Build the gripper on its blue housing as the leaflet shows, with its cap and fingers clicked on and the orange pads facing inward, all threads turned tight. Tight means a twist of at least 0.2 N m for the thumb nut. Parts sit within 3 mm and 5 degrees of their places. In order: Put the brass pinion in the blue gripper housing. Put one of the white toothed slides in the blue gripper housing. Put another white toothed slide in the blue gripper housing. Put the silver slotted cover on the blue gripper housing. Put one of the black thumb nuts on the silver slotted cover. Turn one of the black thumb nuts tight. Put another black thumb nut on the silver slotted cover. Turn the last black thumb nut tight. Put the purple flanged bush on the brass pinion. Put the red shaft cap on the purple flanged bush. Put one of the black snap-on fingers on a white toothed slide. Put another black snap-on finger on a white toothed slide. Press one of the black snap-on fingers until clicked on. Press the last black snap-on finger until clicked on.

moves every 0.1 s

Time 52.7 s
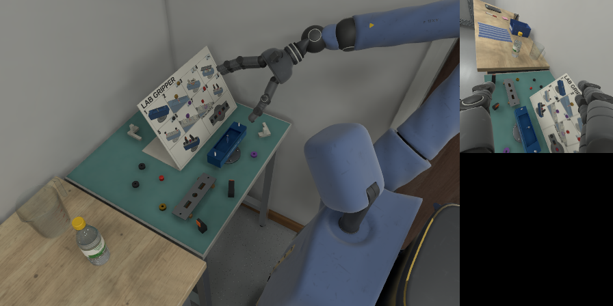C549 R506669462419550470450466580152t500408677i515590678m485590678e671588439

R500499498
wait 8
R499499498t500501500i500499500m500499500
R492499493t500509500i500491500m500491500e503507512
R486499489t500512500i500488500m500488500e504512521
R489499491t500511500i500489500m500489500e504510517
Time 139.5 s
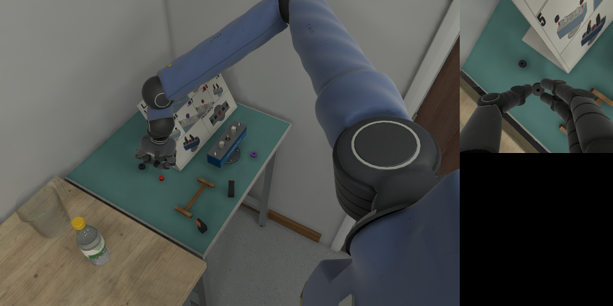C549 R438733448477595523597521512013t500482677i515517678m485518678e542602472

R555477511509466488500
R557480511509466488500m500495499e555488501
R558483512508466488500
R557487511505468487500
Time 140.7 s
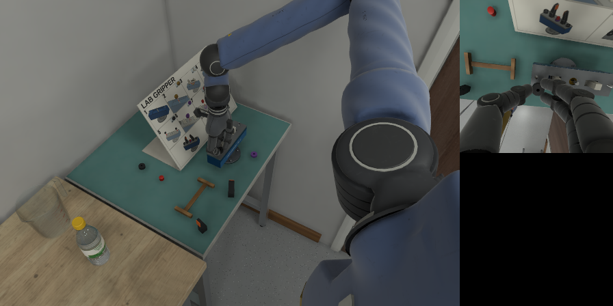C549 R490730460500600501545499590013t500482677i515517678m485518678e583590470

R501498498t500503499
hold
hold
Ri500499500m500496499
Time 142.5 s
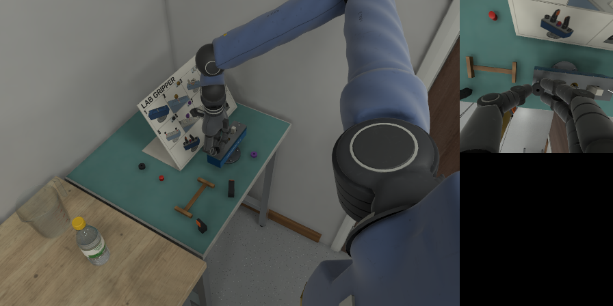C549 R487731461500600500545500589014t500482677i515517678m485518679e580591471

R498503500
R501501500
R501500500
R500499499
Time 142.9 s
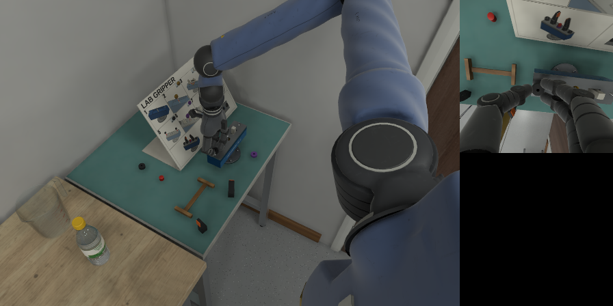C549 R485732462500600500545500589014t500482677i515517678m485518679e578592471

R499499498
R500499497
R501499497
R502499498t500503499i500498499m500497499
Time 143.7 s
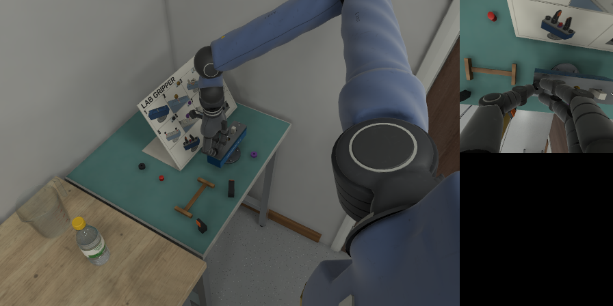C549 R485733461500600500545500589007t500485676i515516677m485515677e578592471

R500502499t500501500i500499500m500499500
Rt500502500i500498500
Rm500498500
Rt500502499i500497499
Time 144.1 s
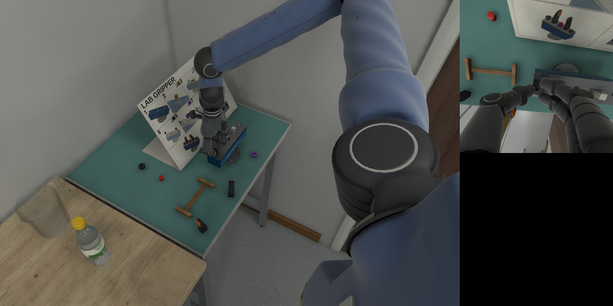C549 R485733461500600500545500589006t500486675i515515677m485514677e578592471

hold
Ri500498499
hold
R500498499
R500495499
R500496500m500498499
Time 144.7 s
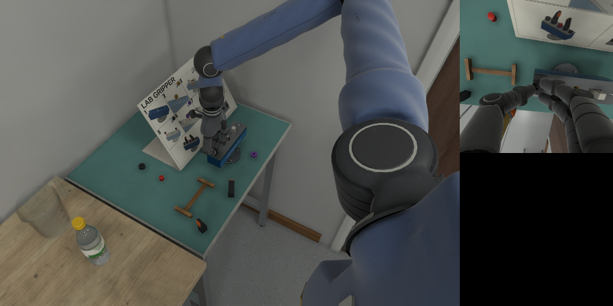C549 R485733461500600500545500589005t500487675i515515677m485514678e578591471

R500498501
R500499500t500501500i500498500
R499499498i500499500
R499499497t500499501i500501501m500500501
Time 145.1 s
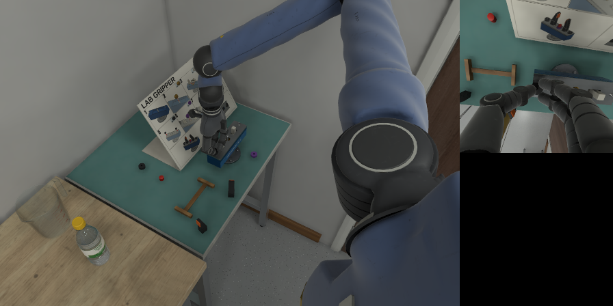C549 R485732462500600500545500589003t500488675i515513677m485514677e578591471

R499499497i500501500m500499500
R500499496t500496502i500501501m500500501
R502499496
Ri500500501
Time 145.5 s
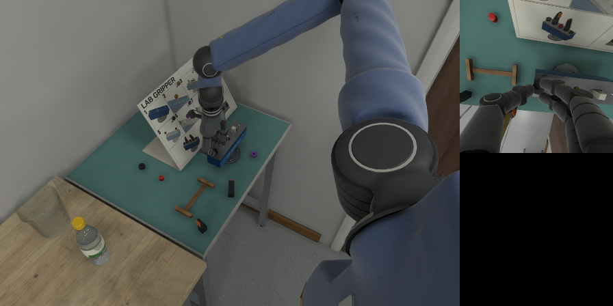C549 R485732461500600500545500589008t500485677i515515678m485516679e578591471

R503499498t500499500
R504500498
R504500499
R503500500i500499500m500498499
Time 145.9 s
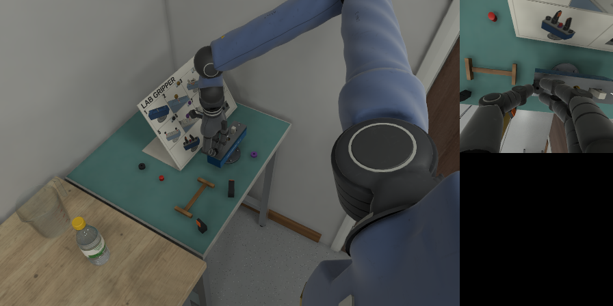C549 R485732461500600500545500589009t500484677i515515678m485515679e578591471

R503500500i500498500m500498499
R502499501m500498499
R501499501m500499500
R500499500
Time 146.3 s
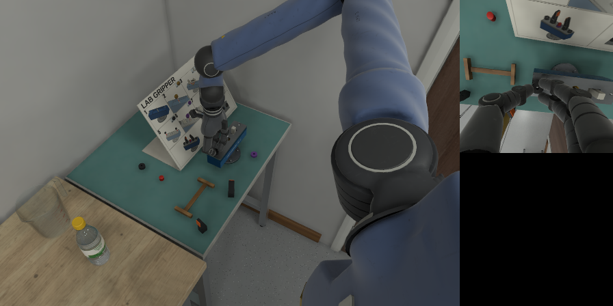C549 R486733462500600500545500589008t500484677i515514678m485514678e578591471

R499499499m500501500
R499500498
R500501497
Ri500501500
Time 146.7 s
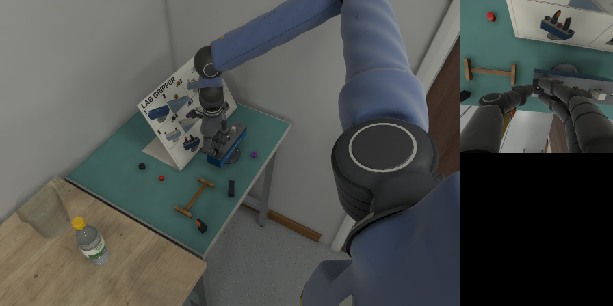C549 R485733462500600500545500589008t500484676i515514678m485515678e578591471

R500501498
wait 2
R501498498m500499501e501504500
R501496499
R499497500i500499500
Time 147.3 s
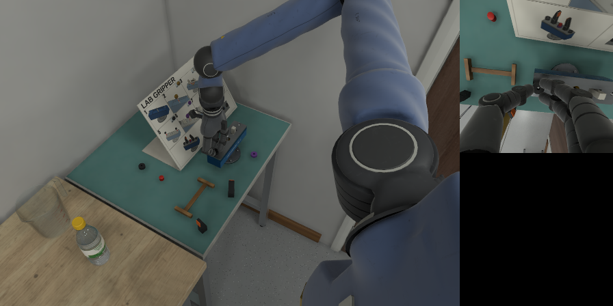C549 R485733462500600500545500589008t500484676i515515678m485515679e578592471

R498498500
R498499499
R498499497
R499499496m500498499
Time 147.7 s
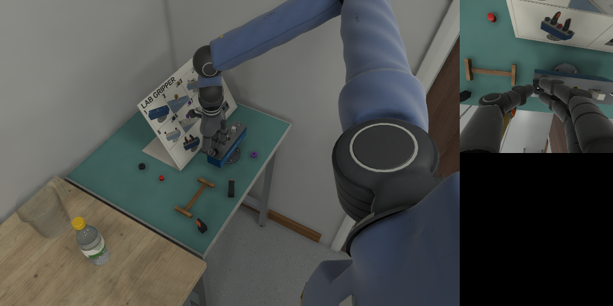C549 R485732462500600500545500589008t500484676i515514678m485516679e578592471

R500499495
R501499496
R503499496
R504499497m500495498
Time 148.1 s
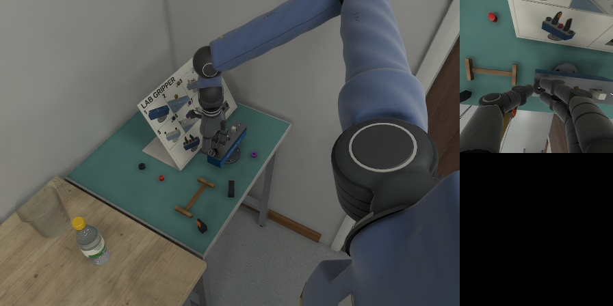C549 R485732461500600500545500589010t500484676i515516679m485517679e578592471

R505499498m500495498
R504500499i500498499m500495498
R504500500
R502499501i500498499
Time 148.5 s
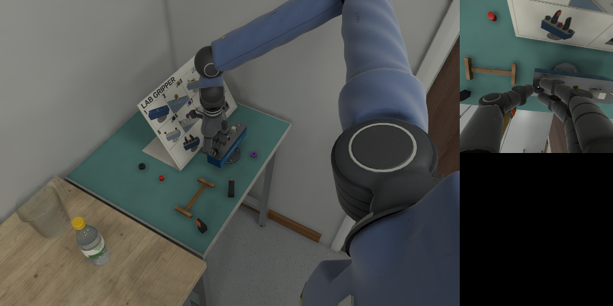C549 R486733461500600500545500589007t500484676i515515678m485513677e579591471

R501499502i500498499m500499500
R499499501m500502501
R498499500m500503501
R497499500i500500501
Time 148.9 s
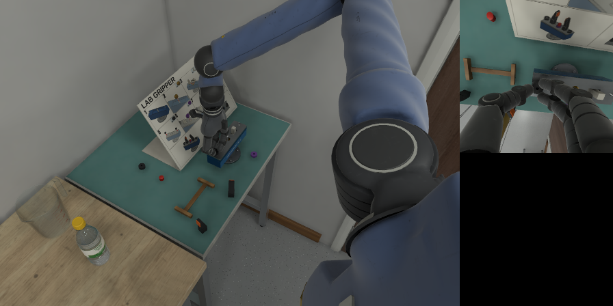C549 R485733462500600500545500589007t500483677i515514677m485513678e578592471

R498499499t500501500i500501501
R499500497
R501501496
R502501497
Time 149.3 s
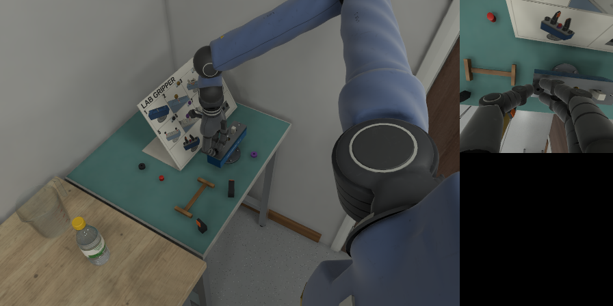C549 R485733462500600500545500589008t500484677i515515678m485516678e578592471

Rm500499500
R501501498
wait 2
R501501499t500495500i500504500m500503500
R500502499t500489500i500510499m500508500
R500502499t500488500i500511500m500510501
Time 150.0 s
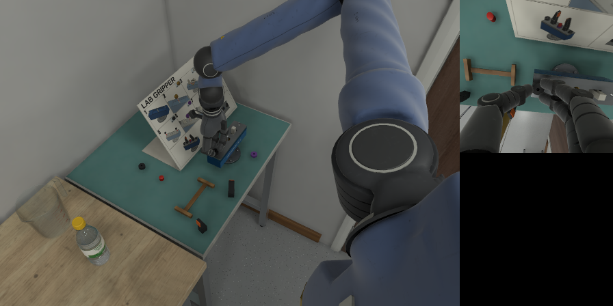C549 R485733462500600500545500589014t500480677i515518678m485517677e577592471

Rt500493500i500508500m500510501
Rt500499500i500502500m500507500
R501498499t500502500i500499500m500501500
Rm500498500
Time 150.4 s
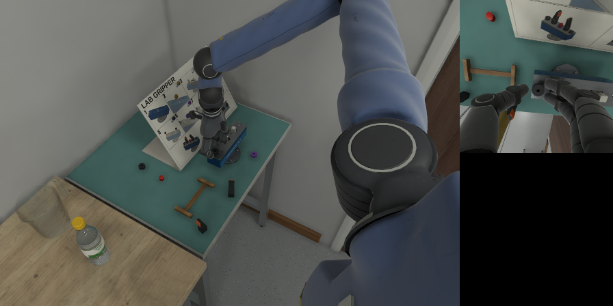C549 R485734462500600500545500589029t500474677i515525678m485526678e577592471

Rm500497500
hold
hold
Rt500505500i500496500m500495500
Rm500495500
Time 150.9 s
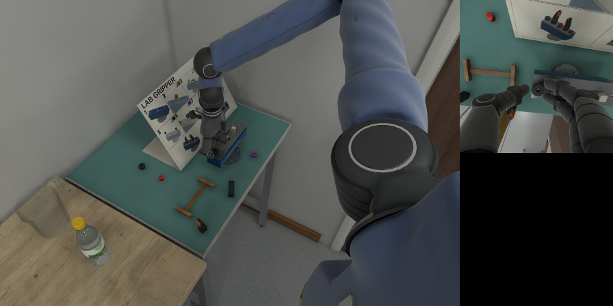C549 R485734462500600500545500589024t500476676i515523678m485523678e577592471

R502498498t500505500i500496500m500495500
Rt500505500i500496500m500499500
Rt500505500i500496500
Rt500505500i500496500m500501500
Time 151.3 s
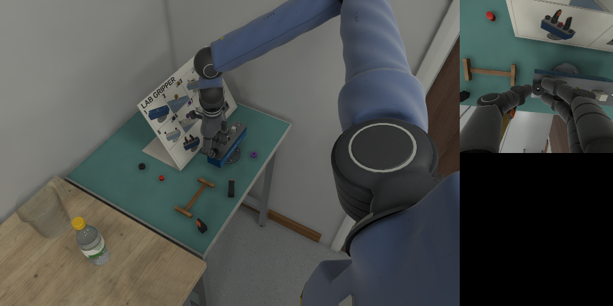C549 R485734462500600500545500589015t500481677i515519678m485520678e578592471

Rt500501500i500501500m500499500
Rt500503498i500498499m500496499
Rt500506497i500495498m500494498
Rt500508497i500493498m500493498
Rt500506497i500495498m500495498
Rt500505498i500497499m500497499
R500499500500511500500
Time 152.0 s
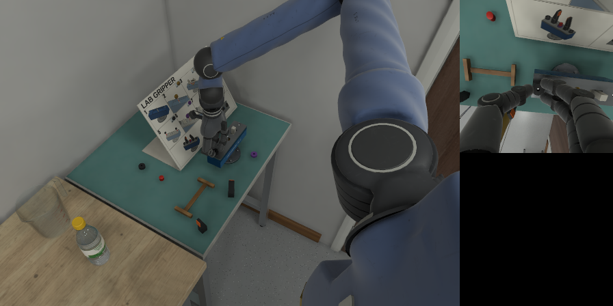C549 R485734462500600500545500589012t500483676i515517678m485518678e578592471

R500499500500530500500e500506500
R500499500500543500500
R500499500500548500500
R500499500500549500500e501503501
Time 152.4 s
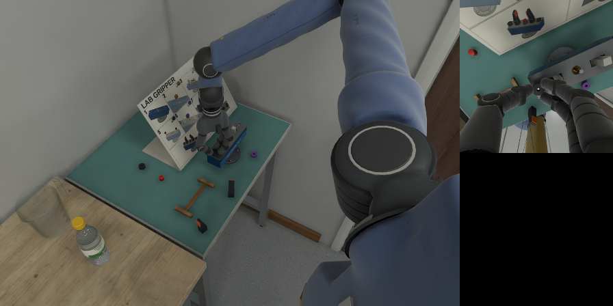C549 R485734462500600499590500544012t500483676i515517677m485519678e578593471

R501499500501548500500t500504499
R501500500501549500500e498506500
R502500499500550500500
R502500499500548500500
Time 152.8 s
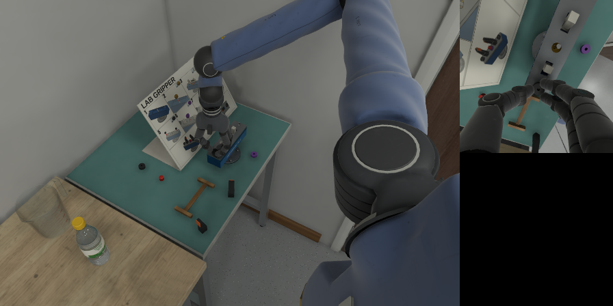C549 R485734463500600500598500482010t500484676i515516677m485518678e579595471

R501501500500548500500e500505501
R501500499500549500500
R502501499500551500500
R502501499500550500500e500507499
